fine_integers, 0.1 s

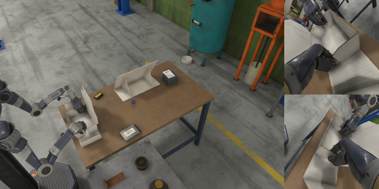R 460 -83 858, 20 -1 -98, 8 100 1, 0, tips 15 39 124, 21 52 125, 4 54 125, -12 47 121, -28 50 109. L 520 155 831, 18 -1 -98, -2 100 -1, 0, tips 16 -42 122, 20 -55 126, 4 -54 124, -12 -53 121, -27 -52 109. Base. Camera 419 -1184 2186, 34 64 -69, 86 -50 -4
46046,-8257,85819,1234,29357,7,0,1464,3947,12373,2101,5171,12497,428,5354,12548,-1197,4739,12113,-2761,4966,10921,51969,15526,83068,-311,29583,-126,0,1557,-4174,12240,1994,-5483,12567,433,-5394,12400,-1227,-5333,12102,-2697,-5211,10920,0,0,0

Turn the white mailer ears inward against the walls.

47158,-8006,83938,1239,29335,10,0,1649,5570,11784,1992,4268,12199,429,4805,12249,-1216,4650,12063,-2740,5050,10920,51951,15541,82654,-182,29321,-173,0,1757,-5528,11736,1962,-4144,12041,486,-5078,12280,-1224,-5239,12064,-2713,-5223,10922,-2,-9,-3
